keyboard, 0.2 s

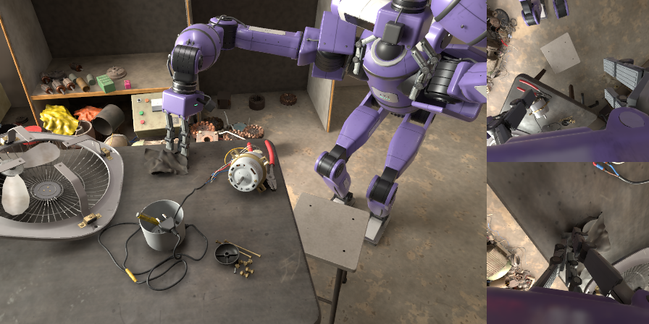R -186 684 828, -15 95 -27, -47 -31 -83, 5. L 320 427 740, 0 100 0, 78 0 -62, 128. Camera 1433, 0 67 74, 100 0 0

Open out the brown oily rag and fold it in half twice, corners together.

R> a2 r14 s5 i1 e3 l1 x3
